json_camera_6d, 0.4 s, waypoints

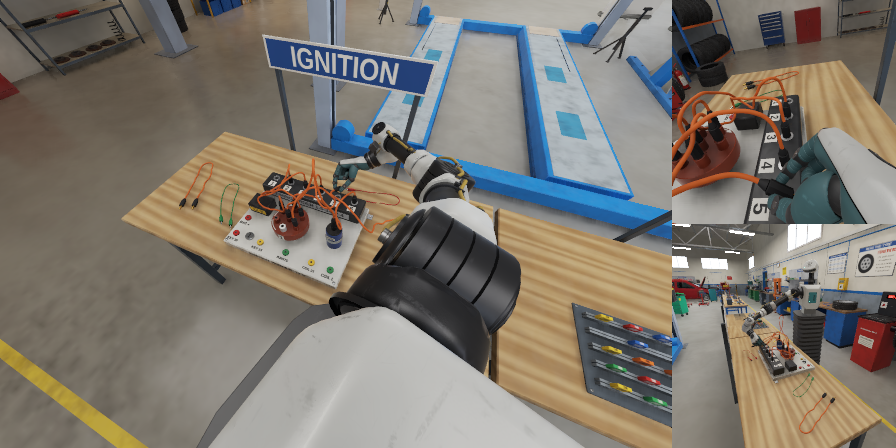R 10 -135 823, -43 86 26, -79 -50 35, 3, tips 16 34 124, 16 59 125, 7 45 62, -10 43 56, -22 42 51. Base. Head -52 55. Camera 736, 0 -57 -82
{"arm": {"position": [0.010, -0.135, 0.823], "rotation": [-0.433, 0.060, -0.900, -0.792, -0.503, 0.347], "gripper": 0.003, "thumb": [0.016, 0.034, 0.124], "index": [0.016, 0.059, 0.125], "middle": [0.007, 0.045, 0.062], "ring": [-0.010, 0.043, 0.056], "little": [-0.022, 0.042, 0.051]}, "base": [0.000, 0.000, 0.000], "head": [-0.913, 0.961]}

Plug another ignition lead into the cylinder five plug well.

{"arm": {"position": [0.010, -0.135, 0.823], "rotation": [-0.433, 0.060, -0.899, -0.791, -0.503, 0.348], "gripper": 0.000, "thumb": [0.020, 0.062, 0.113], "index": [0.021, 0.033, 0.113], "middle": [0.007, 0.045, 0.062], "ring": [-0.010, 0.044, 0.056], "little": [-0.021, 0.042, 0.051]}, "base": [0.000, 0.000, 0.000], "head": [-0.912, 0.961]}
